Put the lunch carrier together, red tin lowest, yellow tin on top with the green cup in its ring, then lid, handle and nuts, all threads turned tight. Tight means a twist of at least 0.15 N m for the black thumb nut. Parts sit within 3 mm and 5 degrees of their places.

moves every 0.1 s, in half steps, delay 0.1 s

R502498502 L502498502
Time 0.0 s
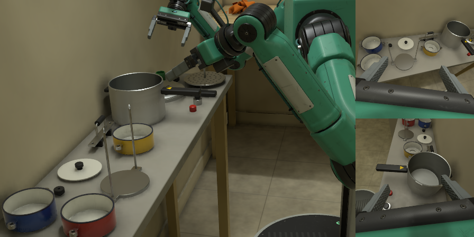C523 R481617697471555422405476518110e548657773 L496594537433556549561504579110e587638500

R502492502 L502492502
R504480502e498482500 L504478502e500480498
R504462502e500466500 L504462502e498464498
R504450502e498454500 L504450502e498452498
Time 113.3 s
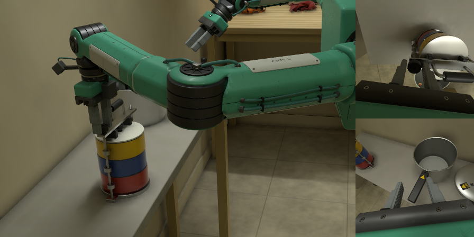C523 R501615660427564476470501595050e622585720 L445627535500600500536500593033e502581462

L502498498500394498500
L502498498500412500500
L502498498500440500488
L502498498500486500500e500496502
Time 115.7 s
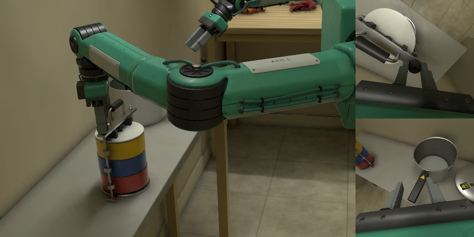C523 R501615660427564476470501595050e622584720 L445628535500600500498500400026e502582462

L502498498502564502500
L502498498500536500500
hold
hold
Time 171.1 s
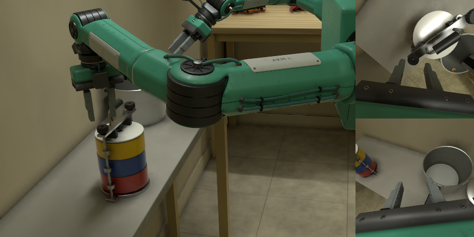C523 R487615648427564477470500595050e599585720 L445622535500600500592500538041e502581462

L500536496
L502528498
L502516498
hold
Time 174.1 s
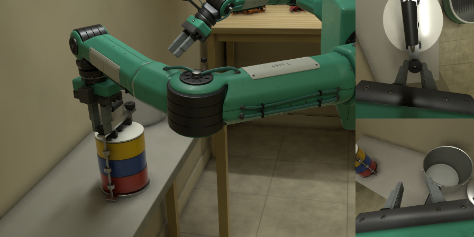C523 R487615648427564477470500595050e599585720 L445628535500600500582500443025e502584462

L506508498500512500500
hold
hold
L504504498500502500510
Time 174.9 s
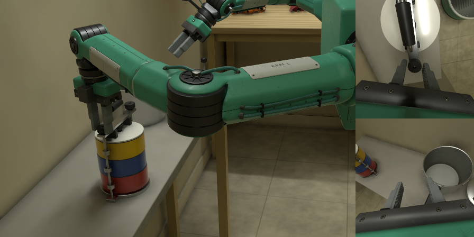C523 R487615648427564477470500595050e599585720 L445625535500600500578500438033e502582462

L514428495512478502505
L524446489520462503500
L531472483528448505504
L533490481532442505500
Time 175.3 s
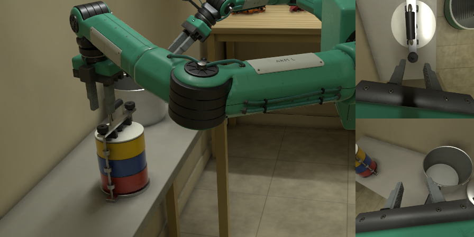C523 R487615648427564477470500595050e599585720 L447614534497600508587506451038e504580458

L533496481534442505503
L533498483534442503500
L533496483534442503504e547518428
L533494483532442503500
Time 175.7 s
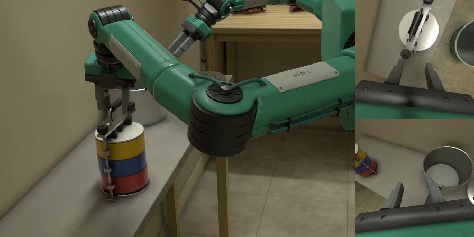C523 R487615647427564477470500595050e599585720 L454613530484594529598517499049e515585438

L533494481532440503503
L531496479532442503500
L529496479532442505504
L529494479532442505500
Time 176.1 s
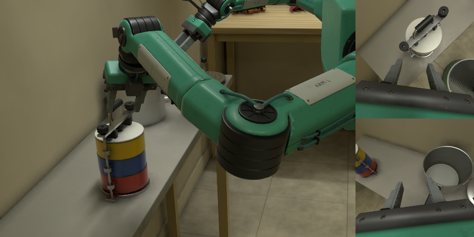C523 R487615647427564477470500595050e599586720 L460612527468586539591517539052e523588428

L531494479532442505503
L533496475532442503500
L535496473530446503500
L539496474520464503500
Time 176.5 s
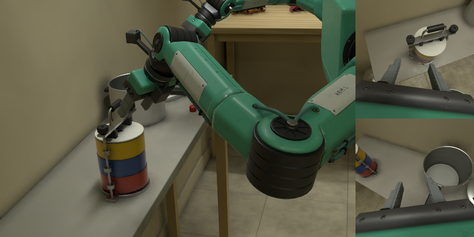C523 R487615647427564477470500595050e599586720 L466611522447575539566507575059e533590419

L539498476510482500500
L525498483
hold
hold
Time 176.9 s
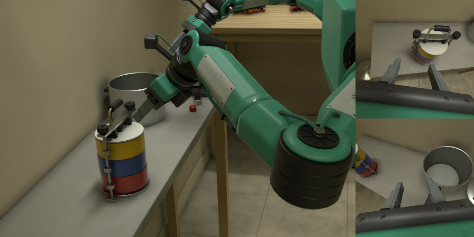C523 R487615647427564477470500595050e599586720 L473611518440571536551500586059e540591414

hold
hold
hold
hold
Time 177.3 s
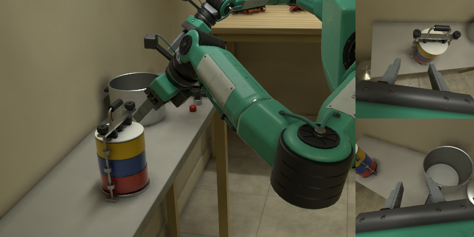C523 R487615647427564477470500595050e599586720 L472611518440571536552500586059e540591414

hold
hold
hold
hold
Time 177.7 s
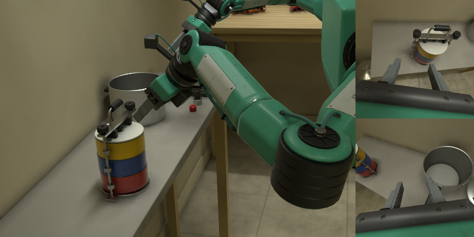C523 R487615647427564477470500595050e599586720 L472611518440571536552500586059e540591414

hold
hold
hold
hold
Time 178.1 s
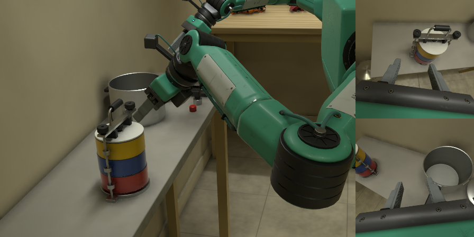C523 R487615647427564477470500595050e599586720 L472611518440571536552500586059e540591414

done
